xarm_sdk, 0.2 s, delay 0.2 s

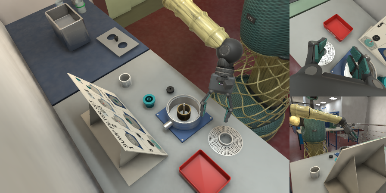R 627 382 147, 44 49 -76, 73 -68 -1, 72. Camera 958 750 875, -14 -60 -79, -93 36 -11
arm.set_servo_cartesian([626.7, 382.2, 147.0, -179.0, -40.8, 46.6])
arm.set_gripper_position(548)

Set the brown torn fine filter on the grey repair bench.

arm.set_servo_cartesian([675.8, 303.3, 142.1, -179.4, -40.0, 40.3])
